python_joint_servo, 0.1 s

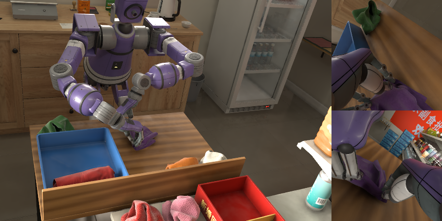R joints 106 33 -78 64 122 -66 -71, 599 -75 36, 0 21 -98, 0 98 21, 0, tips 15 42 124, 20 53 126, 4 45 125, -13 47 122. L joints 121 19 -98 102 69 -55 -7, 500 -77 35, 34 20 -92, -3 98 21, 0, tips 14 -39 124, 26 -47 125, 3 -50 127, -13 -47 121. Torso joints 336. Base. Camera 1686 -533 927, -75 40 -52, 38 91 16
right.servo_j([1.856, 0.568, -1.355, 1.112, 2.130, -1.144, -1.246])
right.gripper.move(0.000)
right.move_thumb(0.015, 0.042, 0.124)
right.move_index(0.020, 0.053, 0.126)
right.move_middle(0.004, 0.045, 0.125)
right.move_ring(-0.013, 0.047, 0.122)
left.servo_j([2.106, 0.325, -1.715, 1.783, 1.210, -0.961, -0.114])
left.gripper.move(0.000)
left.move_thumb(0.014, -0.039, 0.124)
left.move_index(0.026, -0.047, 0.125)
left.move_middle(0.003, -0.050, 0.127)
left.move_ring(-0.013, -0.047, 0.121)
torso.move(0.336)
base.move(0.000, 0.000, 0.000)

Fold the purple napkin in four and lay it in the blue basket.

right.servo_j([1.857, 0.566, -1.356, 1.110, 2.129, -1.144, -1.244])
right.move_thumb(0.017, 0.052, 0.120)
right.move_index(0.021, 0.045, 0.123)
right.move_middle(0.004, 0.048, 0.125)
right.move_ring(-0.013, 0.052, 0.123)
left.servo_j([2.106, 0.327, -1.716, 1.786, 1.206, -0.961, -0.110])
left.move_thumb(0.017, -0.060, 0.116)
left.move_index(0.020, -0.036, 0.120)
left.move_middle(0.004, -0.040, 0.122)
